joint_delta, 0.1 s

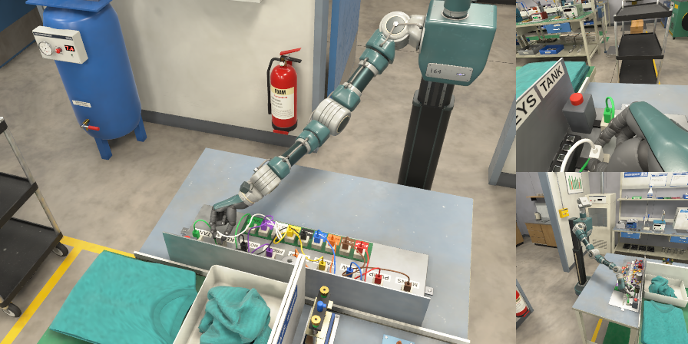R joints 47 24 6 34 -22 -41 103, 726 -545 862, 67 -1 -74, -7 -100 -4, 5, tips 16 32 124, 17 59 126, 7 45 63, -10 43 56, -22 41 51. Torso joints 751. Base. Camera 1560 -55 2003, -68 -28 -68, -34 94 -5

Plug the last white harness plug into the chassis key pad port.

R505498496477488514514495t503530487i504470484m500500500r500500501l500500500 B500500500
